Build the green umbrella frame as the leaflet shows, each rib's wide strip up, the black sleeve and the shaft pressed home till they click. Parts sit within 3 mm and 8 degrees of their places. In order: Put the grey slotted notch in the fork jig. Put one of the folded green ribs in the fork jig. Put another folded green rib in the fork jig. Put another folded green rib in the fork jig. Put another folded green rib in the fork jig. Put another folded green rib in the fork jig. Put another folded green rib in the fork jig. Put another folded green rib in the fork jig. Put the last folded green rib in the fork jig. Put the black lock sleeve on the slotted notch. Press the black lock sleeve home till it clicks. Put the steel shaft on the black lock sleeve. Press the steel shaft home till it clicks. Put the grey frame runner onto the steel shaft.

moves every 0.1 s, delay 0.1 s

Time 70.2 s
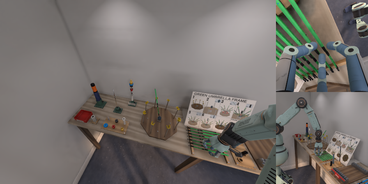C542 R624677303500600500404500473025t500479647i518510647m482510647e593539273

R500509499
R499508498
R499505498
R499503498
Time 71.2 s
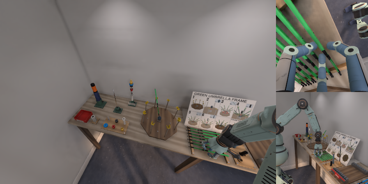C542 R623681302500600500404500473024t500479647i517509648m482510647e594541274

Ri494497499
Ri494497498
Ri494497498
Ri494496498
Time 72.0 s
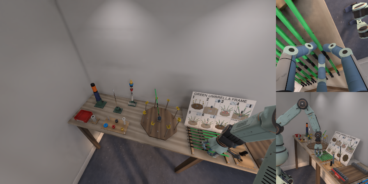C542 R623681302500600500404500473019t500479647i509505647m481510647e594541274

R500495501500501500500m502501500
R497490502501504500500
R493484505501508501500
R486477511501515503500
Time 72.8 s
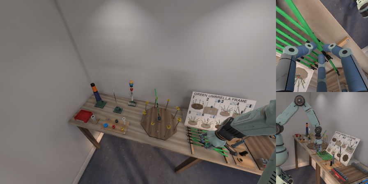C542 R612665311493600505402492516019t500479647i509505647m481510647e583531268

R461467530500542512500
R461467531499542513500
R461467532498543514500
R460467532497543515500
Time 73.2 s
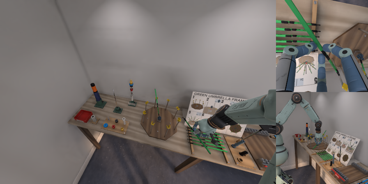C542 R595651324482597513432478570019t500479647i509505647m481510647e575525265

R460467532495542516500
R461467531494541517500
R460466532493542518500
R461468532492540518500
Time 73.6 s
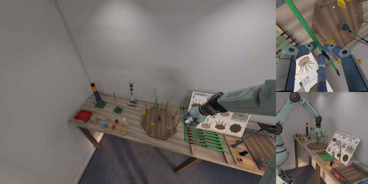C542 R577636338470593521493476597019t500479647i509505647m481510647e569523263

R461471531490539519500
R460479532489539520500
R460489532488538521500
R459501533487538522500
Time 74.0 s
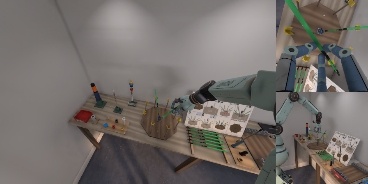C542 R559625352459587528553498585019t500479647i509505647m481510647e565523265

R459512533486537522500
R460522532485535522500
R461528531485533522500
R465531528486529520500
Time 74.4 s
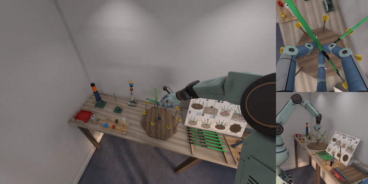C542 R541631366448579534583536543019t500479647i509505647m481510647e562531277

R472531523488524517500
R481526516491517512500
R487522511494511508500
R494515506497506504500
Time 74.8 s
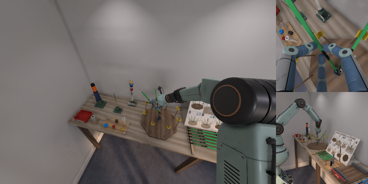C542 R530642374443573538580559508019t500479647i509505647m481510647e560540286

R498510502
hold
hold
hold
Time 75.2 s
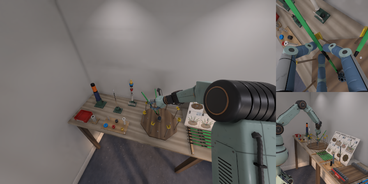C542 R529645376443572539579561504019t500479647i509505647m481510647e560541287

R501502499
R502503499501499500500
R502505499
R501507499500500499500
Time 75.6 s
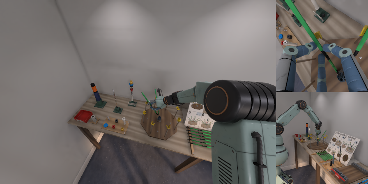C542 R529647375442572539579561506019t500479647i509505647m481510647e560542288

R500508500499500498500
R499508501498500498500
R499508501498500498500
R498507501498500497500
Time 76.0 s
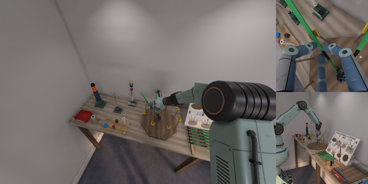C542 R529650375444574537581558504019t500479647i509505647m481510647e560543289

R498506501
R499505501499500498500
hold
hold
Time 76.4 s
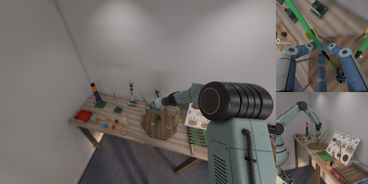C542 R529652376447576536583556504019t500479647i509505647m482510647e559544290

hold
Ri498499499m501500500
R499500500i500499500m500499500
Rt500498500i502501500m498501500
Rt500495500i504502500m496503500
Rt500492500i511507500m494504500
Rt500496500i512507500m497503500
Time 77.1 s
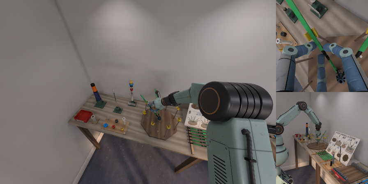C542 R528652376447576536583556503025t500475647i512507647m479511647e559544290

Rt500501500i509505500m500501500
hold
hold
hold
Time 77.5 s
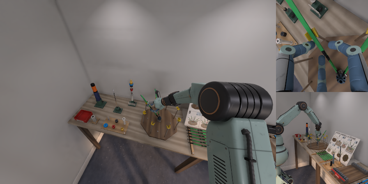C542 R528652376447576536583556503034t500475647i522513647m478512647e559544290

R501499499
R501498498
R504495496500499500500
R508492494501497498500
R515488490504493495500
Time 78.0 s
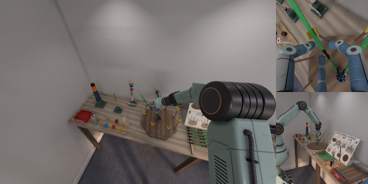C542 R530651374447577536583556505034t500475647i522513647m478512647e560542288

R522486485506488492500
R528485480509481488500
R535485476512474484500
R539485473514469482500
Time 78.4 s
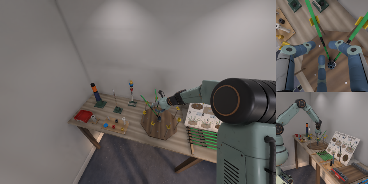C542 R540645367450580534586541529034t500475647i522513647m478512647e563535281

R542485471514465480500
R542486471514463480500
R542487471513462480500
R542488471512462481500
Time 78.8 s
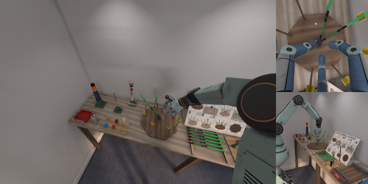C542 R558639355459587528565507576034t500475647i522513647m478512647e567528271

R543490470511460481500
R543495471510459482500
R541502472508459483500
R540511473507459483500
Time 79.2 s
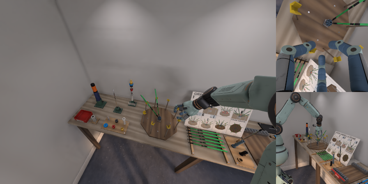C542 R577636342468592522510481598034t500475647i522513647m478512647e570524265

R540519473507458484500
R539525474505457485500
R538527475504457485500
R538529474503457486500
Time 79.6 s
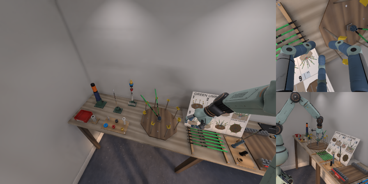C542 R594644330479597514446477581034t500475647i522513647m478512647e576526265

R537529474502457487500
R537529474501456488500
R537529475499457489500
R535529476498460490500
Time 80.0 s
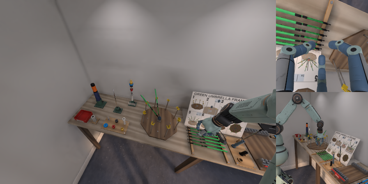C542 R611657318490599507405488530034t500475647i522513647m478512647e583530268

R531528479498464492500
R525526483498471494500
R518522488498479495500
R510517492499487496500
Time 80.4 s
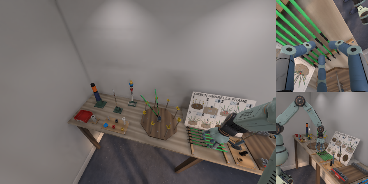C542 R623668310498600501402498481034t500475647i522513647m478512647e590536271

R504511496499494498500
R501507499
hold
hold
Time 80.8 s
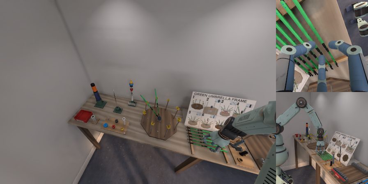C542 R625673308501600500404500472034t500475647i522513647m478512647e591538273

hold
Rt500504500i496498500m504498500
R501501500t500505498i494497498m506497498
R501503500t500504500i496498500m504498500
R500504500t500505499i494497498m506497498
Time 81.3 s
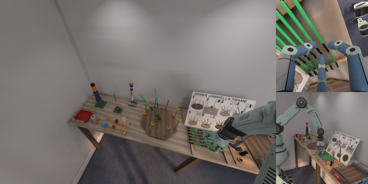C542 R626673308501600500404501473026t500479646i518511646m482510646e592538273

R500503500t500499500i501500500m500501500
R500503500t500499500i501500500m499501500
R500503500i502501501m498501501
R500504500
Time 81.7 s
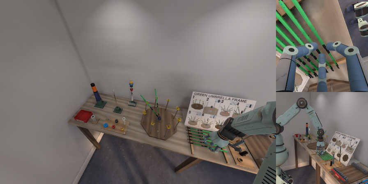C542 R626674308501600500404501473024t500479646i517510646m483510646e592539274

R500503500
R500503500
R500503500
R499504500
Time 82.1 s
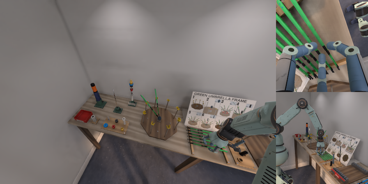C542 R626676308501600500404501473025t500479646i518510647m482510647e593540274

R500505500
R500507499
R500508499
R500508499
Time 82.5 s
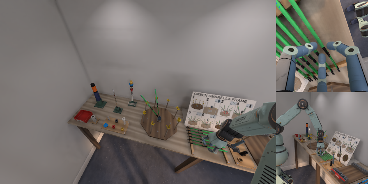C542 R626678308501600500404501473025t500479646i518510647m482510647e594542275

R500506499
R500504499
R499502499
hold
